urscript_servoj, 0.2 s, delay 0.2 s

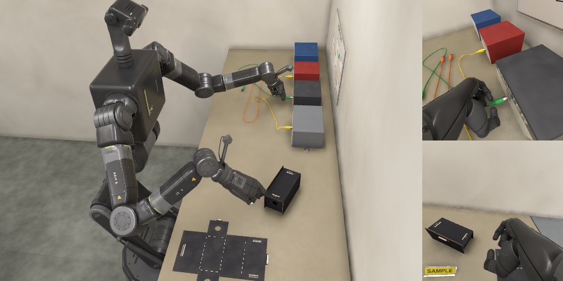R joints 20 46 -6 120 44 -82 55, 470 -288 173, 14 40 -91, 94 -34 0, 12, tips 17 28 106, 18 66 107, 6 44 74, -10 40 66, -22 39 60. L joints 31 30 -2 71 4 -81 91, 557 509 22, 39 -18 -90, 1 -98 20, 6, tips 17 -32 106, 18 -62 108, 6 -44 70, -10 -41 61, -22 -41 54. Torso joints 373. Base. Camera 559 -1169 1112, -18 76 -63, 98 18 -7
servoj([0.3468, 0.8075, -0.1070, 2.0875, 0.7689, -1.4296, 0.9657]) # right
rq_move(224) # right
set_thumb([0.017, 0.028, 0.106]) # right
set_index([0.018, 0.066, 0.107]) # right
set_middle([0.006, 0.044, 0.074]) # right
set_ring([-0.010, 0.040, 0.066]) # right
set_little([-0.022, 0.039, 0.060]) # right
servoj([0.5444, 0.5285, -0.0287, 1.2352, 0.0674, -1.4096, 1.5919]) # left
rq_move(239) # left
set_thumb([0.017, -0.032, 0.106]) # left
set_index([0.018, -0.062, 0.108]) # left
set_middle([0.006, -0.044, 0.070]) # left
set_ring([-0.010, -0.041, 0.061]) # left
set_little([-0.022, -0.041, 0.054]) # left
set_torso([0.373])
set_base([0.000, 0.000, 0.0000])

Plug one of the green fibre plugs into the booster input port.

set_little([-0.021, 0.039, 0.059]) # right
servoj([0.5437, 0.5289, -0.0281, 1.2356, 0.0683, -1.4099, 1.5911]) # left
rq_move(255) # left
set_thumb([0.017, -0.037, 0.106]) # left
set_index([0.018, -0.055, 0.108]) # left
set_middle([0.006, -0.044, 0.074]) # left
set_ring([-0.010, -0.040, 0.066]) # left
set_little([-0.021, -0.039, 0.060]) # left
